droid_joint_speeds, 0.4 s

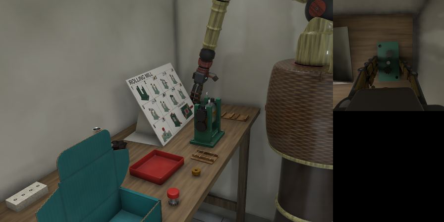R joints 22 50 21 89 -134 -9 109, 637 -213 25, 25 2 -97, 7 -100 0, 67. Torso joints 384. Camera -4 1128 490, 50 -80 -33, -85 -52 -5

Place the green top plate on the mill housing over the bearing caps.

[0.02, -0.43, 0.37, -0.02, 0.39, -0.03, -0.48, 0.58, 0.000]
